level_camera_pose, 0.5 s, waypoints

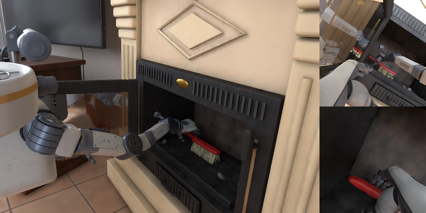R 160 505 1100, 25 85 46, 74 -47 47, 58, tips 15 11 124, 21 84 125, 4 84 125, -12 84 122, -27 86 109. L -225 502 899, 92 18 -36, -40 31 -86, 96, tips 15 12 123, 21 -106 124, 4 -106 125, -13 -107 122, -28 -104 102. Camera 556, 1 31 95, 100 -4 0
R540626525525585546574453547058t500500500i500500500m500500500r500500500l500500500 L444626475592518464460531414096t500500500i500500500m500500500r500500500l500500500

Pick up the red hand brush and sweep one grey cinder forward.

R541630527525585546575453547058
